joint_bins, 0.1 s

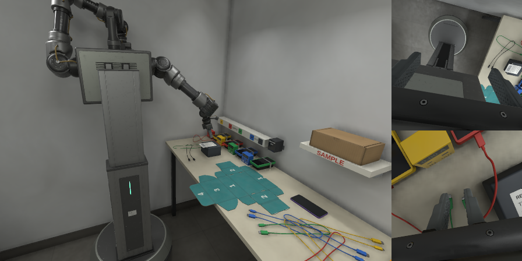R joints -34 42 40 93 -79 -56 162, 150 -678 95, -8 -30 -95, -97 26 0, 24. L joints 162 -3 -103 112 -31 56 -130, 260 -59 639, 0 0 -100, 0 -100 0, 110. Torso joints 913. Base. Camera -1176 73 653, 86 -40 -32, -41 -91 3

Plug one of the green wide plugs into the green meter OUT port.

136 129 119 122 129 125 136 56 128 128 128 128 128 128 128 255 128 128 128 128
